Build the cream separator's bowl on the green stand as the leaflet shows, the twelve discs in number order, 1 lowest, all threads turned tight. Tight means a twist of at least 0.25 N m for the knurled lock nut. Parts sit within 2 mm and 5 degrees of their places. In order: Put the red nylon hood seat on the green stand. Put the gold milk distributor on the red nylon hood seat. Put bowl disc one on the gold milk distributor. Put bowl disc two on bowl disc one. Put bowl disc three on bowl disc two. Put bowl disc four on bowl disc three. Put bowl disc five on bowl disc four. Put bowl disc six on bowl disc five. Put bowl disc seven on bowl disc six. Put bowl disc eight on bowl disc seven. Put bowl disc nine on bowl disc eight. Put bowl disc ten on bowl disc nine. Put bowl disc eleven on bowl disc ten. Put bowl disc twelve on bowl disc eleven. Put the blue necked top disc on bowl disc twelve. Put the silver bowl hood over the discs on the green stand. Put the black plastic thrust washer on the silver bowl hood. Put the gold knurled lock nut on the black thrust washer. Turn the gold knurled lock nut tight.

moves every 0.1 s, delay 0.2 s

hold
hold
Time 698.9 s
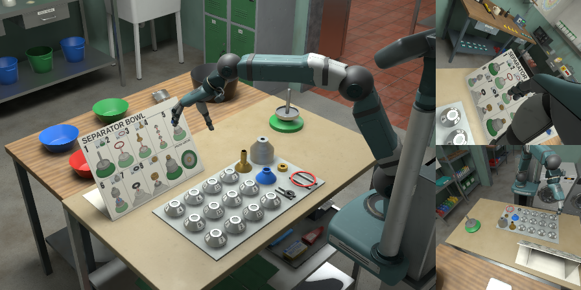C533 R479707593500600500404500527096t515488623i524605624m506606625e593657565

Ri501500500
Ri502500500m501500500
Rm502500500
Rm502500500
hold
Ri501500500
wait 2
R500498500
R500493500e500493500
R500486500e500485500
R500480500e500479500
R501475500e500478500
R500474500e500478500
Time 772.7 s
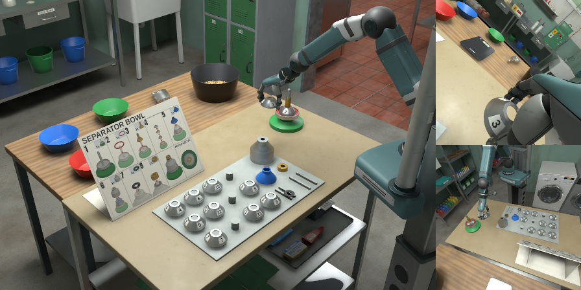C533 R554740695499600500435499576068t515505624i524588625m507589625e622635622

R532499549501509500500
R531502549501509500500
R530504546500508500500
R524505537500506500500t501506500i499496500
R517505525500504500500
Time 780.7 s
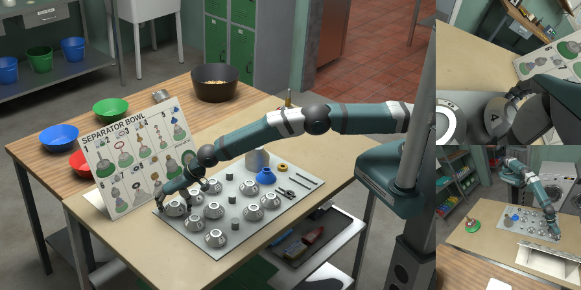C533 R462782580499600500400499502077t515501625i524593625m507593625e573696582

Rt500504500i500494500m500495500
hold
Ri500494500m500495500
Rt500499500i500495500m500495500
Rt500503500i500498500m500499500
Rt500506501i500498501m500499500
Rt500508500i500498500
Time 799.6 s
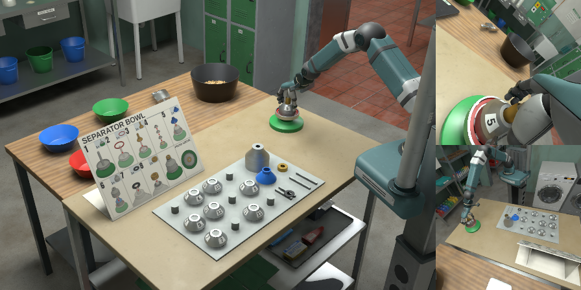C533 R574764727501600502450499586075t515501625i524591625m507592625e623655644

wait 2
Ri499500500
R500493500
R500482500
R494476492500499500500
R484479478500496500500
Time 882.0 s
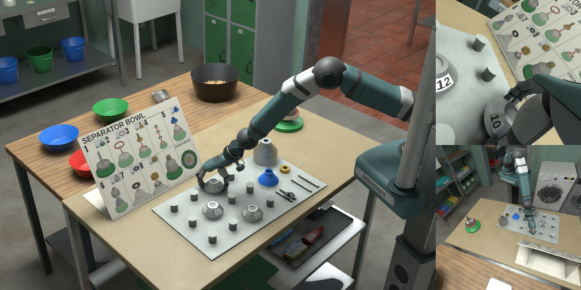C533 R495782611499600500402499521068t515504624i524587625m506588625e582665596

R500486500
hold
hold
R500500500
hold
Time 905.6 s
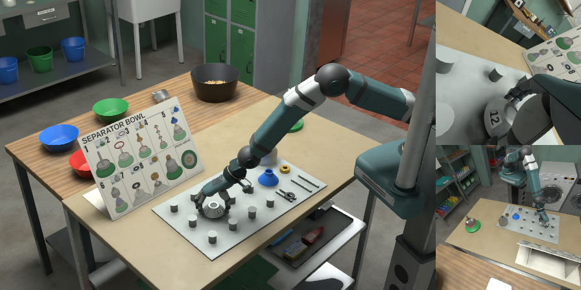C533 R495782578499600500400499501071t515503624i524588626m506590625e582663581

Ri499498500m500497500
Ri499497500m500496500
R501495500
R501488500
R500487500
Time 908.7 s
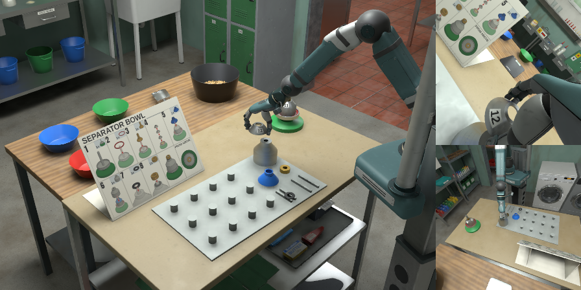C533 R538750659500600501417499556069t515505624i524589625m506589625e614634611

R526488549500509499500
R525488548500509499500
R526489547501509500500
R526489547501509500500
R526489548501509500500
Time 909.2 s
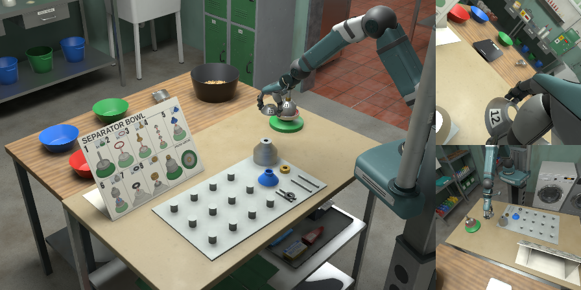C533 R551744684501600501428500570069t515505624i524589625m506589625e621633618

R526489548500509500500
R526488548500508499500
R526489547501508499500
R526494546501507500500
R524501542501507500500
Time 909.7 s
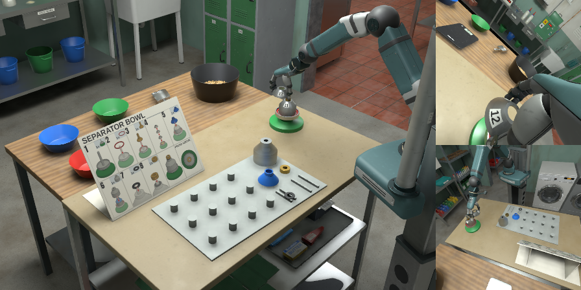C533 R566737711502600502442500581069t515505624i524589625m506589625e627637629

R516509530501505500500
R509515515
R504512505
hold
hold
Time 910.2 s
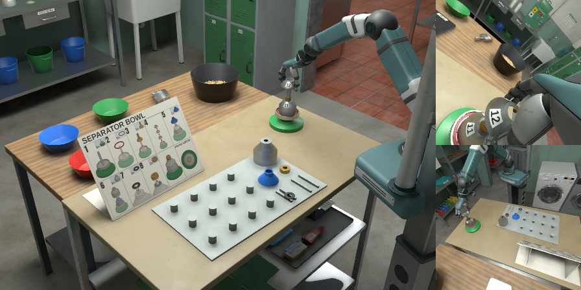C533 R574740727502600502449499586069t515505624i524589625m506589625e628643636

hold
R500508500
R500517500499501500500
R500526500
R500530500
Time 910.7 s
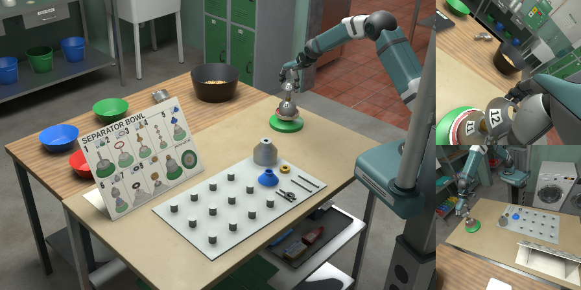C533 R575743727502600502449499586069t515505624i524589625m506589625e627645637

R500529499
R500525499
R500519500
R500512500
R500507500
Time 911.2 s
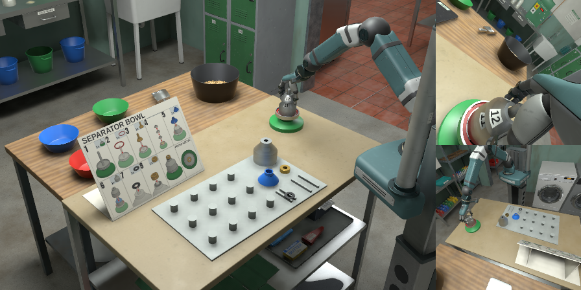C533 R575758727502600501450500586069t515505624i524589625m506589625e625652642

hold
hold
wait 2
Rt501504500i500498500m500497499
Rt500501500i500499500m500499500
Rt500499500i500501500m500501500
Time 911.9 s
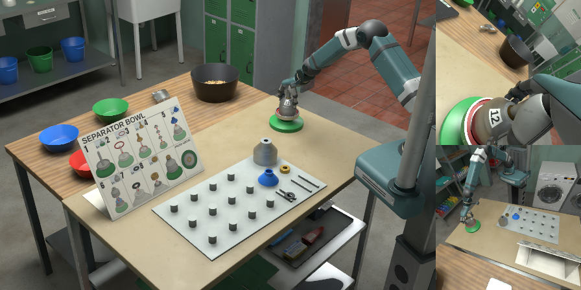C533 R574760727502600502450500586069t516505624i524589625m506589625e624653642

Rt500497500i500504500m500504500
Rt500497500i500504500m500504500
hold
Rt500498500i500501500m500501500
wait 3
R500498500
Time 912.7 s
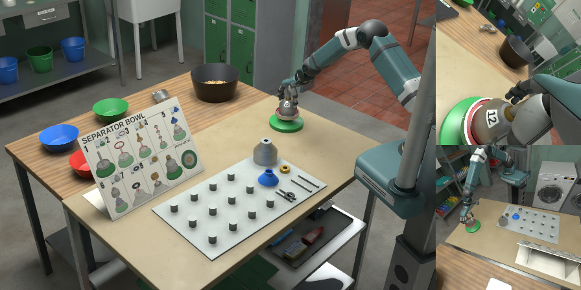C533 R574760727502600502450500586077t516501624i524593625m506593625e624653642

R500488500
R499477497500499500500
R493470486500498500500
R485469474500496500500
R480474463500494500500
R479483455499493500500
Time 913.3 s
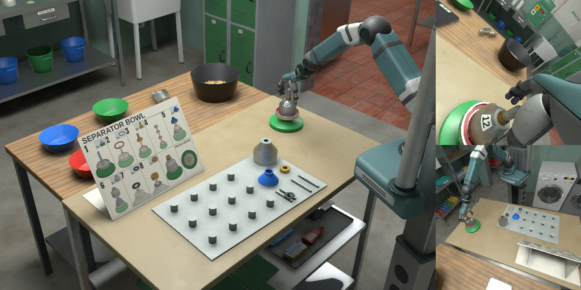C533 R573752725502600502448499586077t516501624i524593625m506593625e625647639

R479490451499493500500
R480493449499492500500
R482497447499492500500
R483500447499492500500
R484503447499492500500
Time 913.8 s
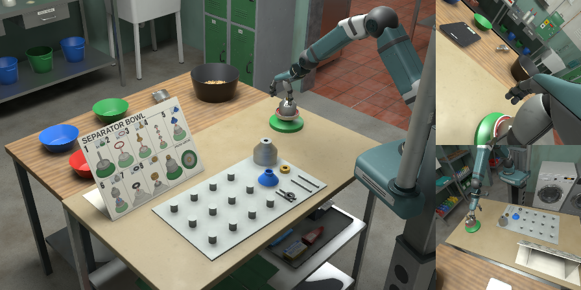C533 R563743701501600502438499578077t516501624i524593625m506593625e624636625

R485505446499491500500
R487507446500491500500
R488509446499491500500
R489510446499491500500
R490512446499491500500
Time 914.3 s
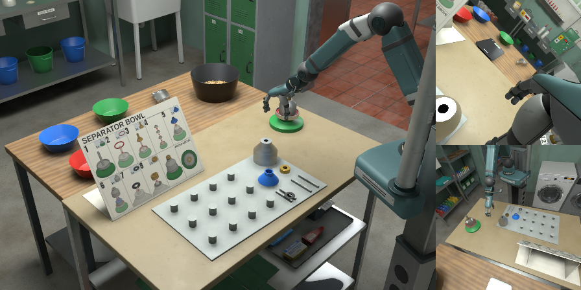C533 R555745673501600502426499568077t516501624i524593625m506593625e623629613

R490512446499490500500
R490512446499490500500
R490512446499489500500
R490513446499489500500
R491517448499489500500
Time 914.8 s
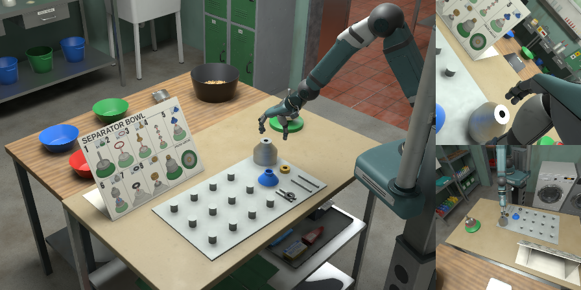C533 R550751645501600501415500553077t516501624i524593625m506593625e620627604

R492522454499490500500
R494523469499494501500
R497521484499497501500
R499513493
hold
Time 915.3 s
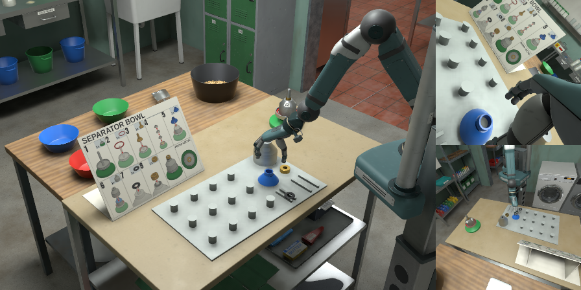C533 R546762621500600500407500537077t516501624i524593625m506593625e611631599

R500500499500500500500
hold
Rt500507500i500494500m500494500
Rt500513500i500488500m500488500
R500500500t499513500i500488500m500488500
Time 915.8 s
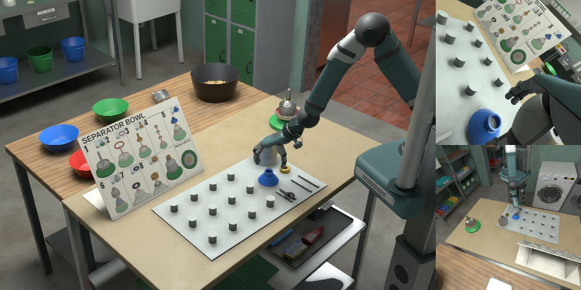C533 R546764620500600500407500537075t516502624i524592625m506592625e610632599

Rt499512500i500488500m500488500
Rt500501500i500499500m500499500
Rt500504500i500498500m500498500
Ri500496500m500496500
Rm500495500
Rt500501500i500499500m500499500
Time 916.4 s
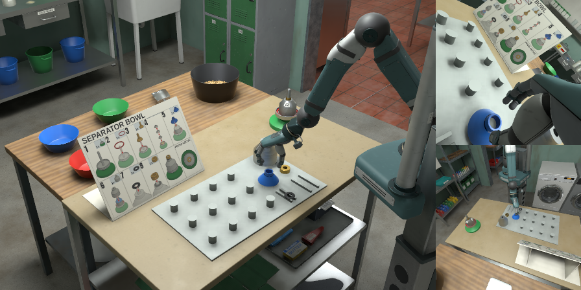C533 R546764620500600500407500537050t515514624i524580626m506580625e610632599

Rt500506499i500498499m500498499
Rt500501500i500498500m500499500
Rt500504500i500496500m500497500
Rt500499500i500501500m500501500
Rt500499500i500501500m500500501
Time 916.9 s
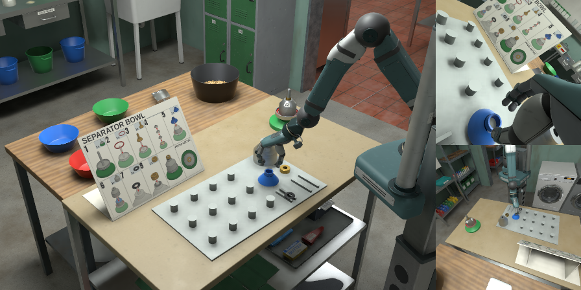C533 R546764620500600500407500537039t515520624i524574625m506575625e610632599

hold
R500502500
R499511502m500500499
R498520504m500500499
R498522503
R499519501
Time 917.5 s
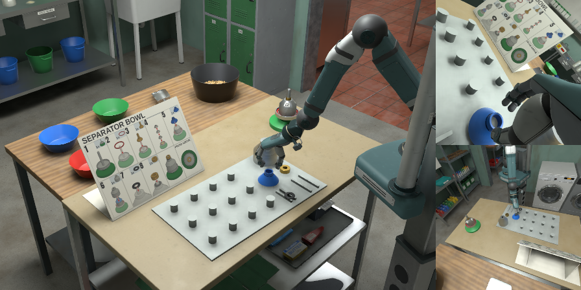C533 R545768621500600500407500537040t515519624i524575625m506575625e606635601

R501511500
R501504500
hold
hold
Rt500504500i500495500m500496500
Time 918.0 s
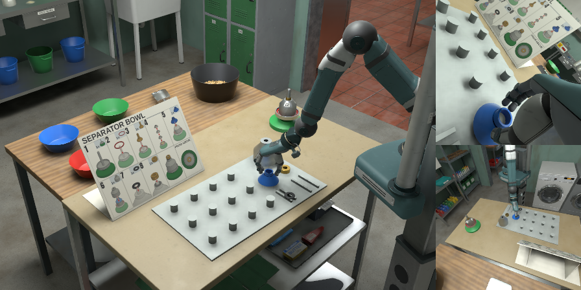C533 R545774621500600500407500537040t515519624i524575625m506575625e603639602

hold
Rt500504500i500495500m500496500
Rt500504500i500495500m500496500
Ri500495500m500496500
Rt500503500i500495500m500496500
Rt500503500i500495500m500496500
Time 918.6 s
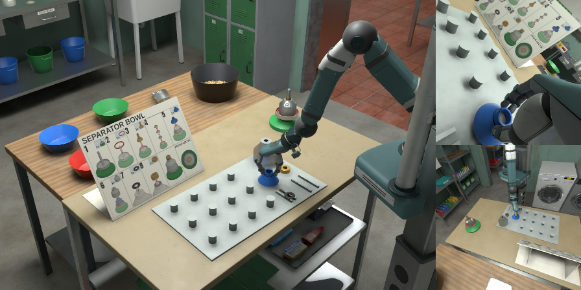C533 R545774621500600500407500537029t515524624i524568625m506569625e603639602

R500501500t500502500i500499500m500499500
Rt501508499i499497499m500497499
Rt501514497i499494498m500495498
Rt501515496i499493498m500494498
Rt501516496i499491498m500491497
R501499500
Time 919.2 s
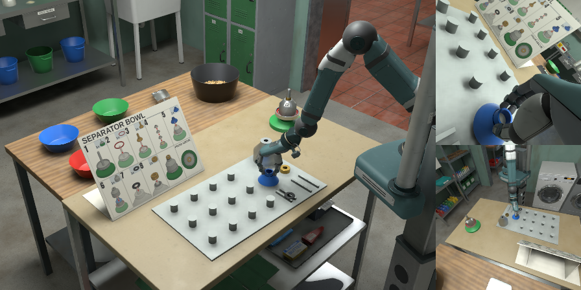C533 R545774621500600500407500537024t515527624i524565625m506567625e602639602

R501494500
R500488500
R500485500
R500486500
R500491500
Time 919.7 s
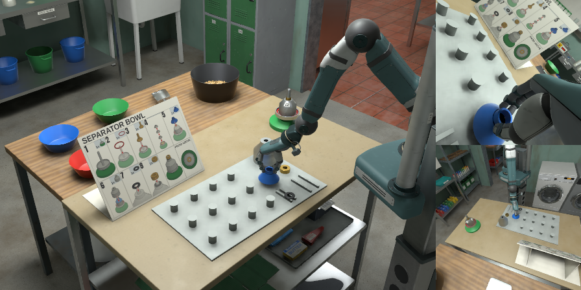C533 R545770621500600500407500537024t515527624i524564626m507566625e605636601

hold
hold
hold
R500488502500501500500
R501475504
R504464513500503500500
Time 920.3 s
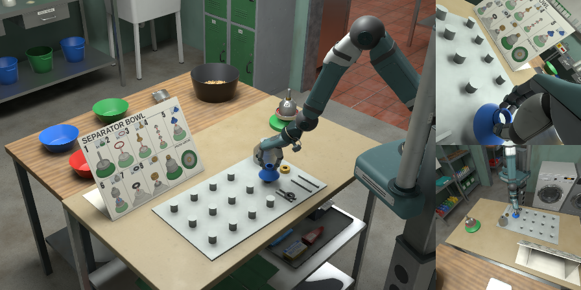C533 R545768621500600500407500537024t515526624i524564626m507566625e607635600

R507460525500506500500
R510464537500509500500
R512471545500510500500
R513475548500511499500
R513476550500511500500
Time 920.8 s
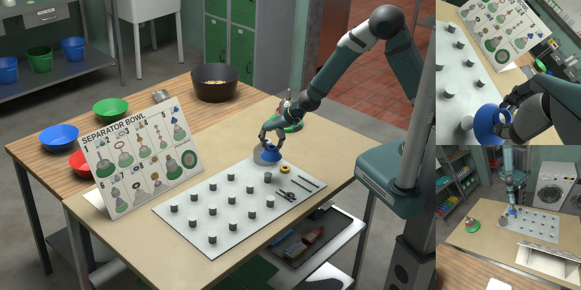C533 R548750631500600500411500545024t515526624i524564626m507566625e620626599

R514478551501511500500
R515480552501510500500
R515481552501510499500
R515482552500510499500t503516496
R515484553500510500500
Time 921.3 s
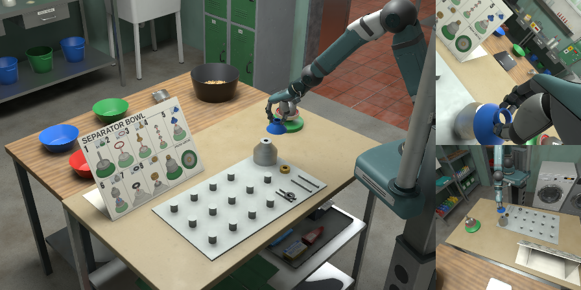C533 R555737659500600500422500563024t515526624i524564626m507566625e629623604

R516486554501510500500
R516488554501509500500
R516489553501508500500
R515490553501508500500
R516492554500508500500
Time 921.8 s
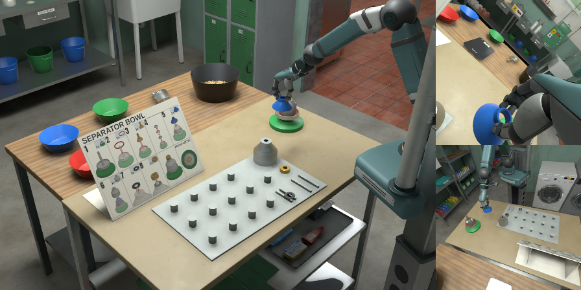C533 R562730684500600500434500575024t516526624i524565626m507566625e631625611

R516494554500508500500
R515496554501507500500
R515501552501506500500
R514508548501506500500
R510515533501504500500
